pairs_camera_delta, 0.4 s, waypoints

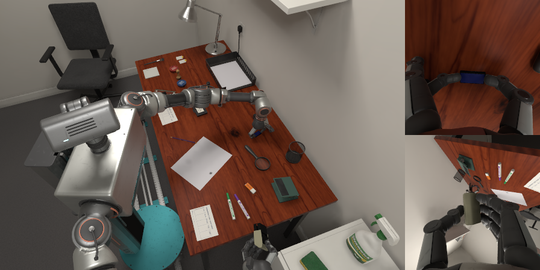R 206 387 885, 31 -40 86, -80 39 46, 25, tips 0 -22 144, 23 16 146, 0 20 146, -23 19 146. L 327 -4 1495, 5 61 79, -82 47 -31, 39, tips 0 30 130, 23 -91 138, 0 -27 131, -23 -91 138. Base. Camera 1203, -5 -61 -79

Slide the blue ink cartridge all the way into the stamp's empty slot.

R: position x=+0 y=+0 z=+0 grip=-15 thumb thumb_x=+0 thumb_y=+27 thumb_z=-12 index index_x=+0 index_y=-14 index_z=-6 middle middle_x=+0 middle_y=-17 middle_z=-7 ring ring_x=+0 ring_y=-18 ring_z=-7 | L: position x=-3 y=-26 z=-34 rotation rx=-0.1 ry=-0.1 rz=+0.1 grip=-15 thumb thumb_x=+0 thumb_y=-12 thumb_z=-5 index index_x=+0 index_y=+7 index_z=+4 middle middle_x=+0 middle_y=+18 middle_z=-8 ring ring_x=+0 ring_y=+8 ring_z=+5 | base forward=+0 left=+0 turn_left=+0.0
